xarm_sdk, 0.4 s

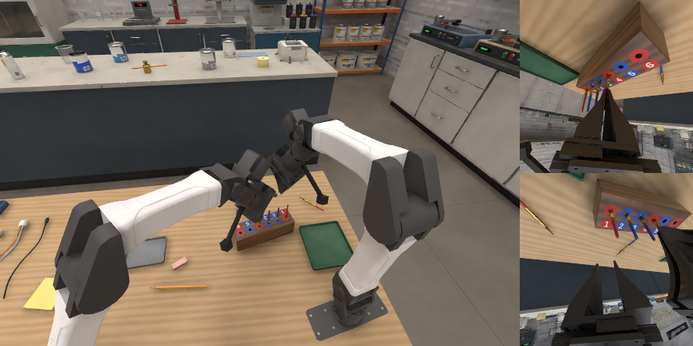R 384 -255 989, 39 29 -87, -49 87 8, 25. L 333 -155 946, 29 -51 -81, 87 50 0, 4. Camera -80 -26 1503, 72 -23 -66, -31 -95 0
right.set_servo_cartesian([384.5, -254.9, 989.1, 174.9, 28.6, -153.3])
right.set_gripper_position(279)
left.set_servo_cartesian([332.5, -154.6, 946.1, -180.0, 35.7, 120.0])
left.set_gripper_position(46)

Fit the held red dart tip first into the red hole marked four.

right.set_servo_cartesian([386.7, -255.7, 991.4, 174.6, 27.9, -154.8])
right.set_gripper_position(274)
left.set_servo_cartesian([331.6, -152.9, 945.6, -180.0, 35.3, 120.0])
left.set_gripper_position(216)
